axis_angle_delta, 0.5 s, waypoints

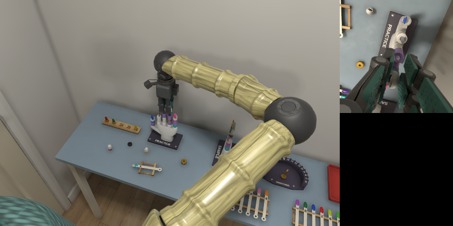R 739 -265 1004, 0 0 -100, 97 -25 0, 17. Base. Camera -42 -338 1824, 67 5 -74, 8 -100 0

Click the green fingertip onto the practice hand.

position: 0.0 -0.1 -1.3; rotation: -0.72 -0.64 0.28 0.3; gripper: 0.9
base: 0.0 0.0 0.0
